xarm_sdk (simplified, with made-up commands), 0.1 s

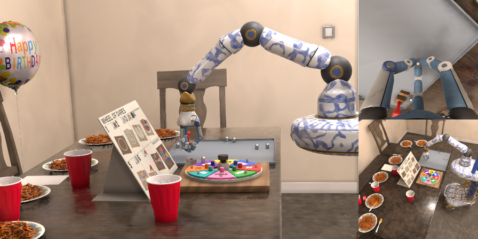R 629 -57 808, 1 0 -100, 100 0 1, 9, tips 0 -12 145, 11 6 146, -11 6 145. Base. Camera 304 2194 1292, 16 -97 -16, -99 -15 -5
arm.set_servo_cartesian([629.2, -56.9, 808.2, 179.7, -0.2, 90.2])
arm.set_gripper_position(51)
arm.move_thumb(0.0, -12.4, 145.2)
arm.move_index(10.9, 6.3, 145.5)
arm.move_middle(-10.5, 5.7, 145.4)
base.move(0.0, 0.0, 0.0)

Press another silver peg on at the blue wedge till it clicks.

arm.set_servo_cartesian([612.4, -40.6, 844.9, 179.8, -0.2, 90.3])
arm.set_gripper_position(42)
arm.move_thumb(0.0, 5.5, 134.3)
arm.move_index(-13.0, -7.8, 128.5)
arm.move_middle(11.8, -6.6, 129.2)
base.move(0.2, 0.0, 0.0)
